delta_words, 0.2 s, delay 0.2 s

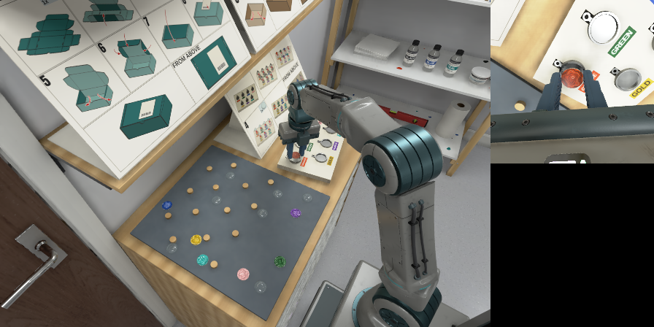R 133 714 652, -1 100 0, 97 1 25, 29. Base. Camera 763, -3 76 65, 100 4 0

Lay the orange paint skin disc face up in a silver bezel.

R right 1 down 10 tipaway 0 close 6
